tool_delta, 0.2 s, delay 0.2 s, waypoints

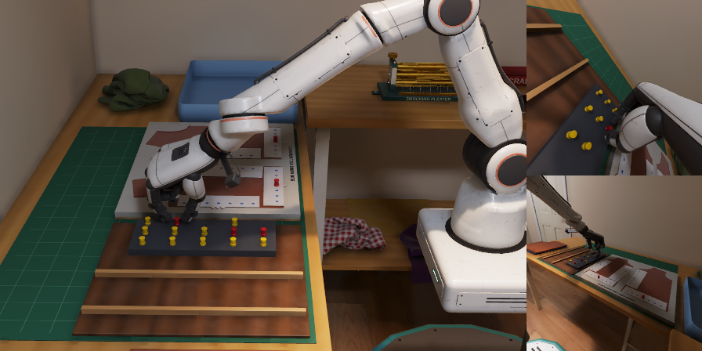R -172 740 1262, -3 95 32, -100 -3 0, 6, tips 21 47 177, 22 86 179, 9 62 106, -14 57 94, -31 55 84. Base. Camera 785, 0 46 89, 100 -1 0

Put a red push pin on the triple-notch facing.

R500500500500500500494t500506500i501493500m500500500r500500500l501500500 B500500500
